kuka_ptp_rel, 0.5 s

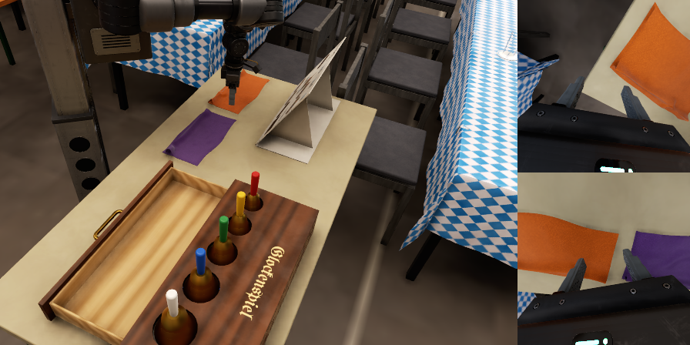R joints 85 -7 -123 92 -57 -5 29, 424 5 57, 0 0 -100, -36 -93 0, 68. L joints 89 28 -125 90 -55 -1 -51, 526 265 69, -1 0 -100, -38 -93 0, 68. Torso joints 812. Base. Camera 34 -1226 922, 28 66 -69, 94 -32 8

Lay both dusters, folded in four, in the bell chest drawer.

R: PTP_REL {A1 0.04, A2 -0.01, A3 -0.01, A4 -0.27, A5 -0.05, A6 0.27, A7 -0.21}
L: PTP_REL {A1 -0.15, A2 -0.14, A3 -0.02, A4 -0.67, A5 0.14, A6 0.35, A7 -0.40}
SET_base({forward -58.4, left 5.2, turn_left -10.75})
